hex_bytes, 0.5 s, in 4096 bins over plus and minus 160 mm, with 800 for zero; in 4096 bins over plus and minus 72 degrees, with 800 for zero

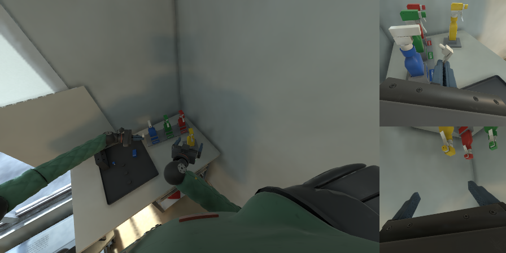R 5 553 373, 28 36 89, -95 0 30, 110. L -340 746 544, 91 34 25, 18 23 -96, 4. Base. Camera 902, 0 75 66, 100 0 0

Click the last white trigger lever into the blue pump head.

8008008008008008000008396CD9608158FA477FFF800800800
